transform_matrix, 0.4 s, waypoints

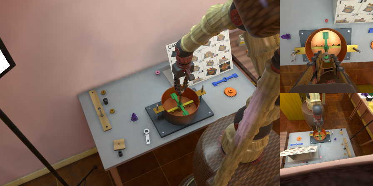R 433 -32 1023, 0 0 -100, -22 -98 0, 27. Camera -149 565 2067, 52 -31 -79, -59 -81 -7
matrix: 0.975 -0.220 -0.001 0.433 -0.220 -0.975 -0.004 -0.032 0.000 0.004 -1.000 1.023; gripper: 0.027

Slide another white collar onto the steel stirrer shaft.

matrix: 0.975 -0.220 0.000 0.432 -0.220 -0.975 -0.002 -0.032 0.001 0.002 -1.000 0.988; gripper: 0.021
